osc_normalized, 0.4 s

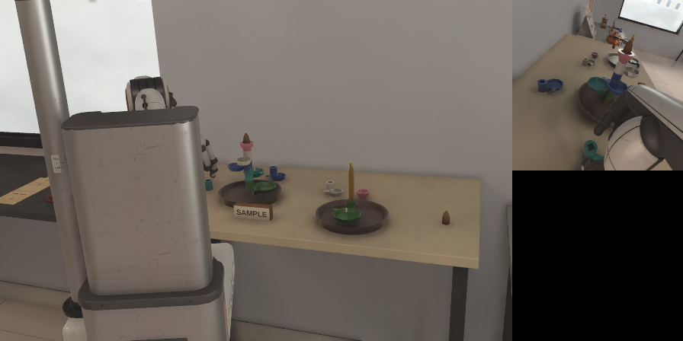R 785 11 65, 28 -21 -94, -57 -82 1, 26, tips 21 33 176, 21 100 178, 9 62 105, -14 58 94, -30 56 84. Camera -998 -198 668, 95 2 -32, 0 -100 -6

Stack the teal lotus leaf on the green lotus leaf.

[0.001, -0.005, -0.008, 0.000, 0.000, 0.000, 0.61, 0.000, 0.000, 0.000, 0.000, 0.000, 0.000, 0.000, 0.000, 0.000, 0.000, 0.000, 0.000, 0.000, 0.000, 0.000]
